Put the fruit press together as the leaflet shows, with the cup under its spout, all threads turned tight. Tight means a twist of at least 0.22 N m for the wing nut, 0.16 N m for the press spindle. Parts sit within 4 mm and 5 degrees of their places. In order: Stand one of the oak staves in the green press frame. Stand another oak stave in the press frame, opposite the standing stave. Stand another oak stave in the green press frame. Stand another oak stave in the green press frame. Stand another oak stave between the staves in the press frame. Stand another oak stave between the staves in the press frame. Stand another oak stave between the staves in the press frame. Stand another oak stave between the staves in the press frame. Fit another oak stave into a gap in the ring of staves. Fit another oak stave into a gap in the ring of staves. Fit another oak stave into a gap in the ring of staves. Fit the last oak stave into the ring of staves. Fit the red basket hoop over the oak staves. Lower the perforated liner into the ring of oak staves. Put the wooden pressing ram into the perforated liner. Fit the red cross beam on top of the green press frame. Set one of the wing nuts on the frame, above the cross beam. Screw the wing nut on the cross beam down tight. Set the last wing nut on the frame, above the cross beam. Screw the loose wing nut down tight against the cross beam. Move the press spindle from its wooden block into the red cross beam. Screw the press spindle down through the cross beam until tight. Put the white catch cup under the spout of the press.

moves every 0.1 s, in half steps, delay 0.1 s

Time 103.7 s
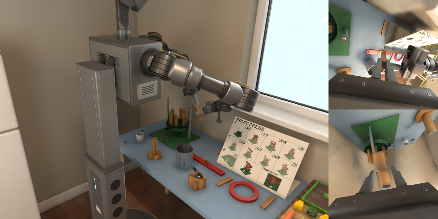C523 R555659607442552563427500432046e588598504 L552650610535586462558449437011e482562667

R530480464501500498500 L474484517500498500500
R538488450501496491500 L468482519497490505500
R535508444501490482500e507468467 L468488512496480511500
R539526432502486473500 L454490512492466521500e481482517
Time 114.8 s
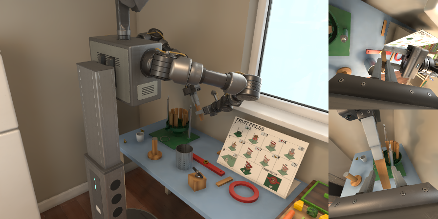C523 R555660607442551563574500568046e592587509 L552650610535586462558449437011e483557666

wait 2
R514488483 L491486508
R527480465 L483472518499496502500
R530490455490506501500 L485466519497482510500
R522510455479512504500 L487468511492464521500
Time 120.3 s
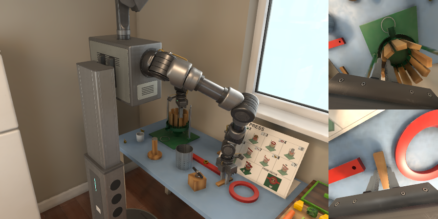C523 R583726523500600500553499415023e585603491 L529683639501600500481500598011e483581664

R498456503
R494444510502494501500
R487448518502488504500 L500500500
R477450535506476506500
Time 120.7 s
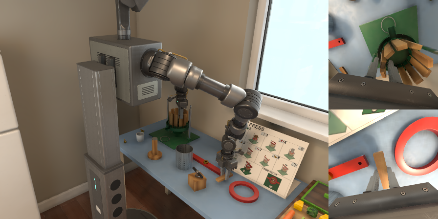C523 R582718524500600500555500416023e586598488 L529684639501600500481500598027e483581664

R469452549509462508500 L500494500
R459446564514450508500 L498472499
R451440573516444509500 L499448497e498460511
R447432580518442508500 L499444490494496494500e490460522
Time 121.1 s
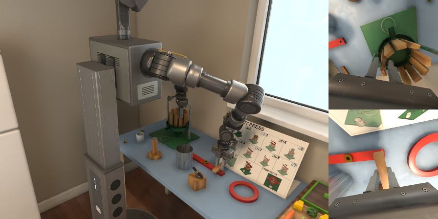C523 R576708534494600507575509434023e588592489 L529680639501600500481500598027e483580664

R445430584519440507500 L496454479486492488503
R445430584520440505500e514468536 L493462464474482481500
R444430585523440504500e512470539 L496458451462476474504
R444430585524440502500e510474538 L495452441453472469500
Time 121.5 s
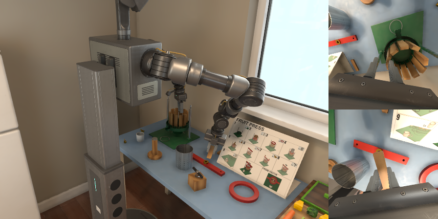C523 R563692553485597518596519478023e592585496 L528670632514598485472518594031e474575675

R445432584525440501500e510476536 L493448436449470468500
R445430584526442499500e508476542 L491444432446472469500
R445428584529442498500e507474543 L492442431443472471504
R443430583530442496500e505476547 L492442431442474473500
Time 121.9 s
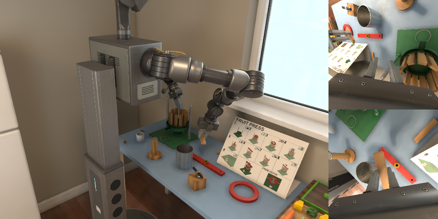C523 R552678570476593527596518522023e593580505 L527659619539582458462556574035e454584686

R446430582530444496500e504478546 L491442435441478475500
R451434578531450495500e502478545 L492450447445482480500
R457442567528456495500 L498464460453486485500
R464452555524464495500 L507482465471492490500
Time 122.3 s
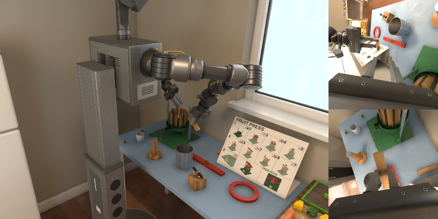C523 R543666584469589534584508554023e594576512 L525650609555559440464581546035e441594689

R472462544518472497500 L513498466
R486478524511484497500 L511502476
R495492509
hold
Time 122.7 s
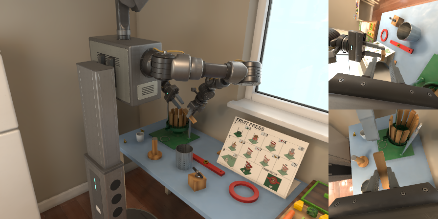C523 R538660591465586538574500568023e594574518 L527649603558552437465586538035e439601687

hold
hold
L500502500
hold
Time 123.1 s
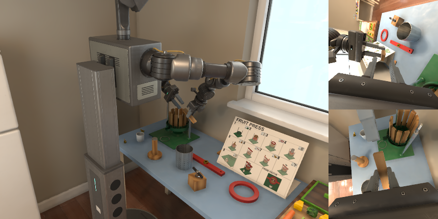C523 R538660591465586538574500568023e594574518 L527649604558552437465586538035e439601687

R503502499
hold
hold
hold
L512510486
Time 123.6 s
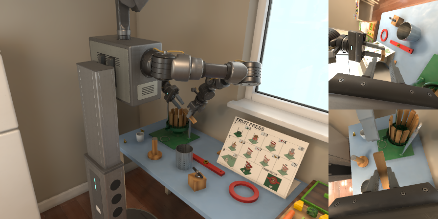C523 R538660591465586538574500567023e594574518 L527649603558552437465586538035e439601686

L524520475498500499500
L531526467
L528524472
L517514482
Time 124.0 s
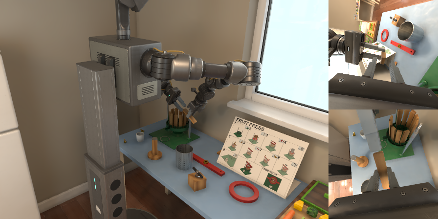C523 R539660591465586538574500567023e594574518 L532653599558551436466586538035e445606682

L505506491
hold
L497498501501500498465
hold
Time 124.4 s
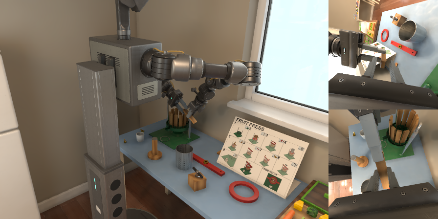C523 R538660591465586538574500567023e594574518 L533654597558551436466586538035e446607681

L500500500500500500500
hold
hold
hold
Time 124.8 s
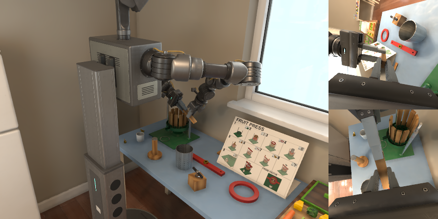C523 R539660591465586538574500567023e594574518 L533654597558551437466586538011e445607681

R500498500500500500523
hold
hold
hold
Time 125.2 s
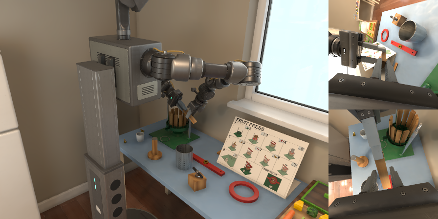C523 R539660591465586538574500567046e594574517 L533654597558551437466586538011e445607681

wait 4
R498500499
hold
hold
hold
R506484494 L488498516e487488511
R514470487 L479496532503502499500
R523474488498506499500 L479496536518512492500
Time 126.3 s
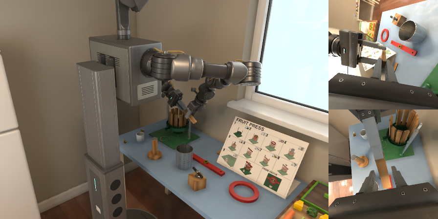C523 R539658590465586538574500567046e594572515 L532654599558551437466586538011e443605683

R525494493495516497500 L485498530537524484500
R534522501491532495500 L487496539554536478500
R545546510489546491500 L486496552562546476500
R555564513487558490500 L483494562564554477500e525410521
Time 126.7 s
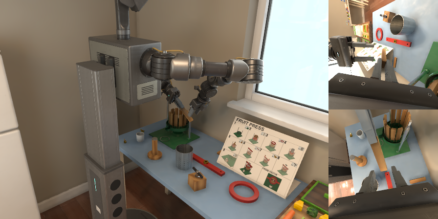C523 R544657589471587539581500559046e594571514 L529653605555559441481578560011e444598686

R560570516488566489500 L481494565563558479500e525408517
R562572517493568489500 L478494566562560480500
R564572516498570487500e487546534 L477494563561564482500
R564572514501570487500 L480492562559566486500
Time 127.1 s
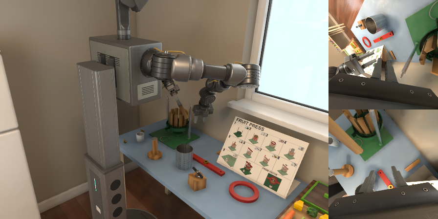C523 R556671593494592539598498520046e593578520 L525652618544575451521544587011e448581690

R565572515505570487500 L481492565555570488500
R564572516510568487500 L479492564551572492500
R564574516512570486500 L478492566550576494500e529424486
R563572515515568486500 L478492566548578497500
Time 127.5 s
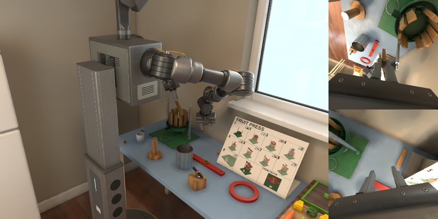C523 R570687596524589538594489467046e588593527 L520650633529590467569504573011e454563689

R564570514520566486500 L478490566546578501500
R562568513525564484500 L477492563541578505500
R562568513528564484500e459574523 L479490564537580508500
R558562512528560484500 L479490564533582510500
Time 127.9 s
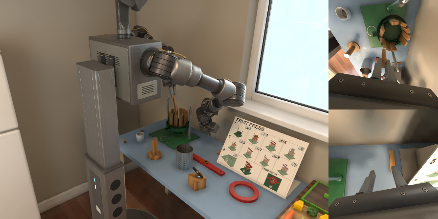C523 R581700599545582534572488432046e582604530 L516649644517597481594490532011e458553686

R550552513527550485500 L480490558530580513500e531450470
R538542506523536488500 L483496546523566513500e530460471
R531540499517524491500 L488504532516548512500
R526538492509512496500 L493522519509526505500
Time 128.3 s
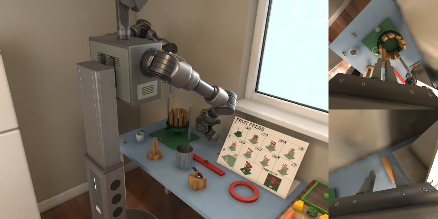C523 R592712600565571528541498409046e573617535 L512648657502600497597498474011e465543679

R521538487 L496534511503510502500
R513524489 L496530507
L498514503
hold
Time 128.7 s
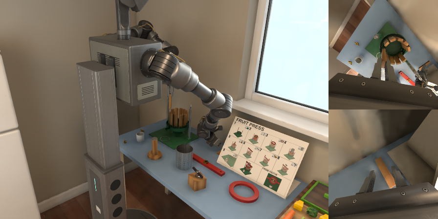C523 R596718598567570527538500407046e571620536 L511653659499600500594501467011e466546679

hold
hold
R500500500
R502502501 L502504501
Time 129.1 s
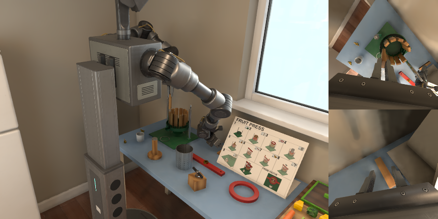C523 R596718598567570527538500407046e571620536 L511653659500600500594500467011e466547679

R510510503500502500500 L503524499
R515520506500504500500 L503548499497500501500
R511530504 L501570498e510568503
R505532503 L502580501e507576504
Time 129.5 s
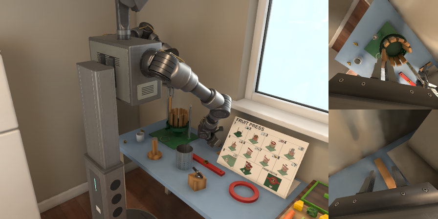C523 R598721599567569526536500407046e568622538 L512659659499600499594500467011e468554680

R500520500 L500580500
L498570499
L498548499
R500500500 L501534498
